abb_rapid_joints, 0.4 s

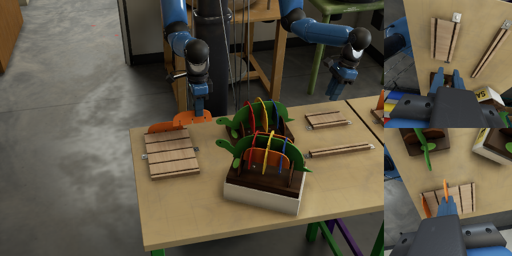R joints -3 13 99 0 -109 -87, 515 -194 169, 4 0 -100, 100 -1 4, 3. L joints 20 12 93 15 -110 74, 483 307 142, 0 -26 -97, 100 0 0, 22. Torso joints 832. Base. Camera 1673 -422 1017, -78 14 -61, 19 98 -2
T_ROB_R: MoveAbsJ [-2.8,12.9,98.5,0.2,-108.9,-86.8], vmax, fine, tool0;
T_ROB_R: g_MoveTo 2.7;
T_ROB_L: MoveAbsJ [20.2,12.3,93.0,14.8,-110.0,74.1], vmax, fine, tool0;
T_ROB_L: g_MoveTo 22.2;
Set_torso [832.0];
Set_base [0.0,0.0,0.0];

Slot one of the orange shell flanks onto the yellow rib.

T_ROB_R: MoveAbsJ [-17.2,17.4,96.5,-0.2,-111.1,-72.5], vmax, fine, tool0;
T_ROB_R: g_MoveTo 0.0;
